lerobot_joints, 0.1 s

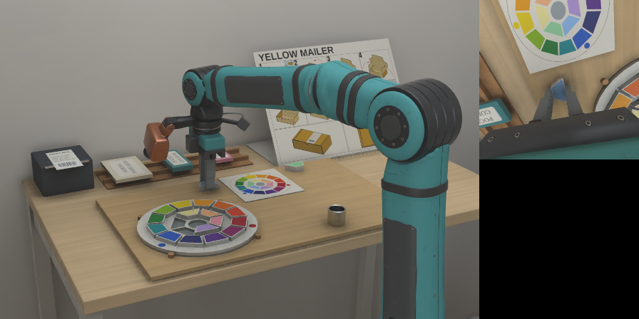R joints -35 -1 102 0 79 -73, 541 337 33, 0 0 -100, -95 -30 0, 24. Camera -981 401 667, 93 -8 -36, -9 -100 0
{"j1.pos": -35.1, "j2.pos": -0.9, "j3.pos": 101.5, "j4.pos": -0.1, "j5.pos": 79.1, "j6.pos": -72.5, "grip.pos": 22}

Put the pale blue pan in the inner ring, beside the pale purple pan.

{"j1.pos": -35.2, "j2.pos": -1.1, "j3.pos": 100.2, "j4.pos": -0.1, "j5.pos": 80.6, "j6.pos": -72.0, "grip.pos": 0}
